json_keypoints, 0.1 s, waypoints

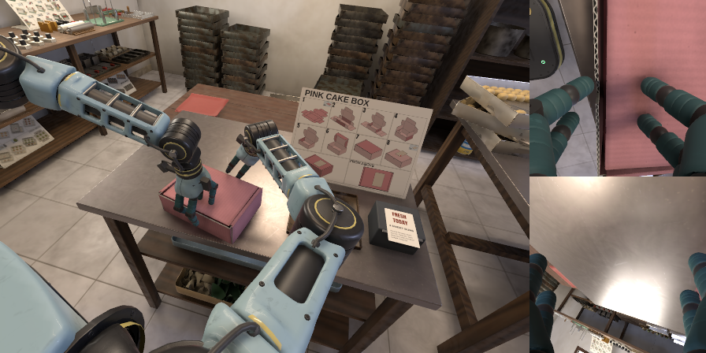R 688 -46 947, 51 36 -78, -85 31 -42, 112, tips 19 -66 131, 19 66 131, -19 66 131, -19 -66 131. L 464 -5 935, 12 -2 -99, 99 -10 13, 38, tips 19 26 131, 19 -27 131, -19 -44 134, -19 26 131. Base. Camera 76 -277 1447, 73 19 -66, 32 -94 8
{"right": {"points": [626.6, -89.5, 1040.4, 744.1, -66.7, 974.1, 631.6, -25.9, 919.3], "thumb": [18.7, -66.2, 131.0], "index": [18.6, 66.2, 130.6], "middle": [-18.6, 66.0, 130.9], "ring": [-18.6, -66.0, 131.0]}, "left": {"points": [448.9, -3.0, 1054.1, 492.3, -7.9, 938.7, 435.4, -2.0, 931.4], "thumb": [18.6, 26.5, 130.7], "index": [18.6, -27.4, 131.3], "middle": [-18.6, -44.1, 133.5], "ring": [-18.6, 26.1, 130.7]}, "base": [0.0, 0.0, 0.000]}

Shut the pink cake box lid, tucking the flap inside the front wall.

{"right": {"points": [627.1, -89.9, 1040.4, 744.4, -65.7, 974.1, 631.4, -26.2, 919.3], "thumb": [18.3, -65.7, 130.0], "index": [18.6, 66.1, 130.6], "middle": [-18.6, 66.1, 130.9], "ring": [-18.6, -65.9, 131.0]}, "left": {"points": [448.5, -4.0, 1051.4, 493.5, -8.5, 936.3, 434.3, -2.3, 928.6], "thumb": [18.6, 29.3, 131.7], "index": [18.6, -27.3, 131.4], "middle": [-18.6, -28.1, 131.5], "ring": [-18.6, 26.5, 131.6]}, "base": [0.1, 0.0, 0.000]}
